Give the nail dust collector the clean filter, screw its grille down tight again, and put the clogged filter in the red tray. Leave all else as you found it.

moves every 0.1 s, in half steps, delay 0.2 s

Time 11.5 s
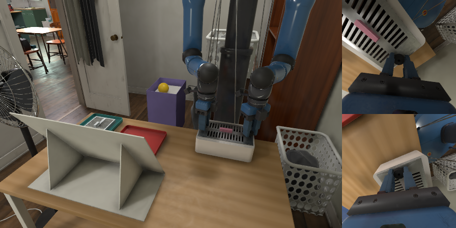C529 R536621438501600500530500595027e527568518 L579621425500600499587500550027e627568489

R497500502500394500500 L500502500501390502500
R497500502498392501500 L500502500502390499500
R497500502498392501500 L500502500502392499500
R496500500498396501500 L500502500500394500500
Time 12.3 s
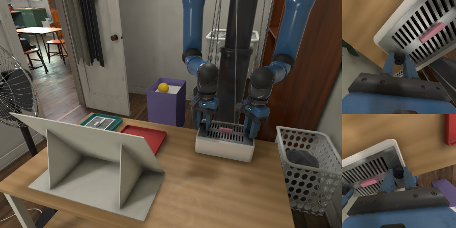C529 R535621439501600500406501533027e527568518 L579620425500600500453500588027e627568489

R500500500500478500500 L500502500500478500500
R500500500500502500500 L500500500500500500500
R500498500500546500500 L501498502500544500500
R500498500500588500500 L501500502500586500500
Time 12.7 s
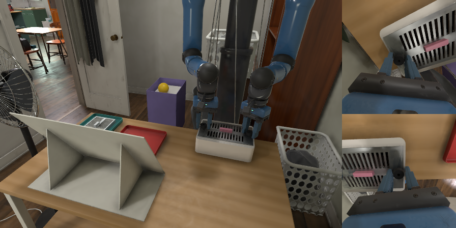C529 R535621439500600500401500516034e527568518 L579621425500600500439500579034e627568489

R500500500500604500500 L500500500500604500500
R500500500500606500500 L500500500500608500500
R500500500500608500500 L500500500500608500500
R500500500500608500500 L500500500500608500500
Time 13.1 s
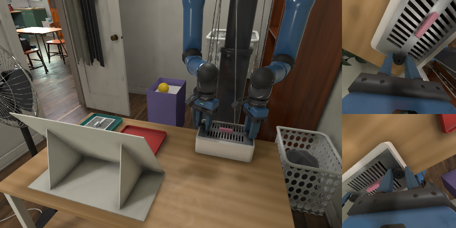C529 R535621439501600500438500578034e527568518 L579621425500600500507500600034e627568489

R500500500501608502500 L500498500500608500500
R500498500501608502500 L500498500500608500500
R500498500500608500500 L500500500500606500500
R501500502500608500500 L500500500500608500500
